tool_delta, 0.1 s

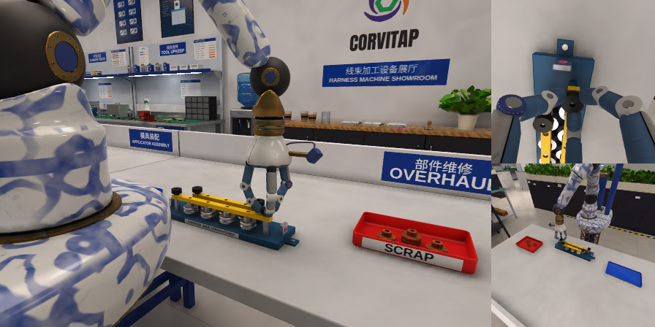R 44 217 555, 0 100 1, -82 0 -57, 19, tips 0 -17 146, 14 8 146, -15 10 146. Base. Camera 1111, 0 22 98, 100 0 0

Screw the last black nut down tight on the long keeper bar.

R499500499500500496487t500499500i499500500m501500500 B500500500
